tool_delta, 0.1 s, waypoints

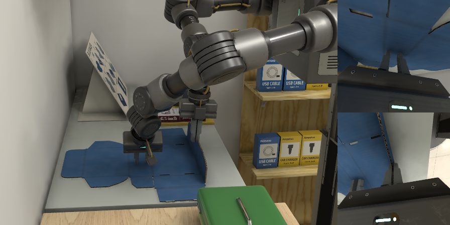R 89 575 1393, -6 100 -1, 99 6 11, 3. L -74 613 1315, -6 82 57, -99 0 -10, 20. Camera 1515, 0 33 94, 100 -1 0

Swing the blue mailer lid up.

R499499500499501501498 L506500508500501500500
